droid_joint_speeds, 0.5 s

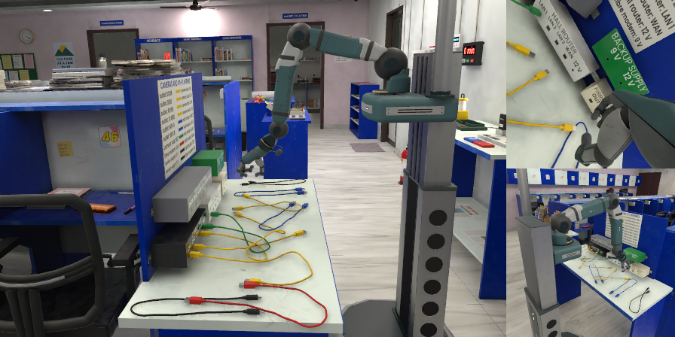R joints 10 65 107 -31 -23, 583 -88 91, 4 -24 -97, 99 14 0, 17, tips 17 24 106, 17 70 107, 6 44 74. Torso joints 851. Base. Camera 421 1571 546, 9 -97 -24, -100 -8 -3

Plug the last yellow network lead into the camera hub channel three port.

[-0.05, 0.50, -0.20, -0.85, -1.18, 0.82, 0.000, 0.000, 0.000, 0.000, 0.000, 0.000, 0.000, 0.000, 0.000, 0.000, 0.000, 0.000, 0.000]
